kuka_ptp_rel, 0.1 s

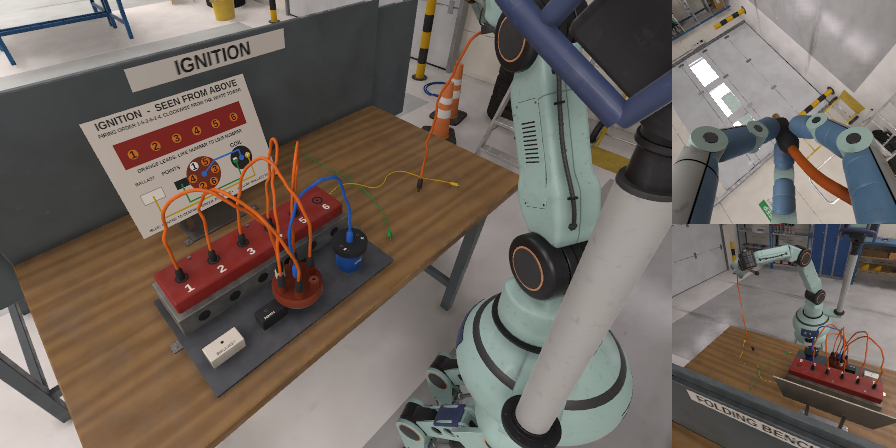R joints 40 21 64 -57 100 -23, 247 -468 1351, -69 -56 -45, 72 -54 -43, 11, tips 0 -13 146, 12 6 147, -12 7 146. Torso joints 275. Base. Camera 32 579 1621, 43 -58 -69, -80 -60 1

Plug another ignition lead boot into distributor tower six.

PTP_REL {A1 -0.97, A2 -1.24, A3 1.43, A4 0.48, A5 0.77, A6 1.45}
GRIP(0.4)
